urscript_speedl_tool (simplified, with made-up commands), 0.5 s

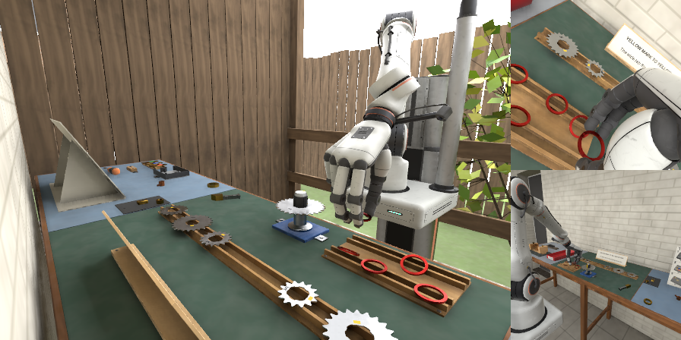R 219 222 558, 0 100 -1, -78 -1 -62, 39, tips 22 37 176, 34 97 178, 9 97 178, -14 58 84, -31 58 76. Base. Camera 302, 0 22 98, 100 2 0

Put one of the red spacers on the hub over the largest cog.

speedl(in_tool([-0.203, 0.045, -0.084, 0.00, 0.00, 0.00]), a=5)
rq_move(210)
set_thumb([0.000, 0.000, 0.000])
set_index([0.000, 0.000, 0.000])
set_middle([0.000, 0.000, 0.000])
set_ring([0.000, 0.002, -0.001])
set_little([0.000, 0.000, 0.000])
set_base([0.000, 0.000, 0.000])
